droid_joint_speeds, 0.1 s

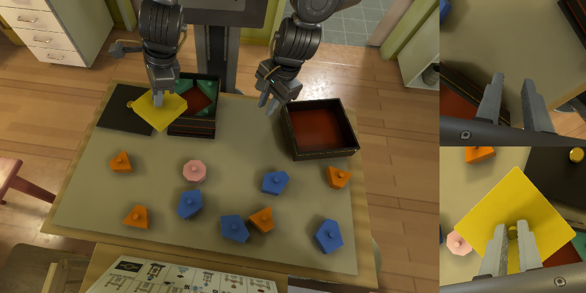R joints 131 1 -120 102 -70 29 68, 504 -103 201, 11 -23 -97, -91 -41 -1, 13. L joints 123 32 -114 122 -62 14 -51, 470 183 155, 9 -13 -99, -78 -62 1, 22. Torso joints 641. Base. Camera 884 85 696, -46 -3 -89, -8 100 1

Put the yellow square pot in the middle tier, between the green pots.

[0.04, -0.29, 0.40, 0.25, -0.08, 0.08, 0.96, 0.92, -0.01, 0.17, -0.29, -0.40, -0.19, 0.17, -1.24, 0.80, 0.001, 0.000, 0.000, 0.00]
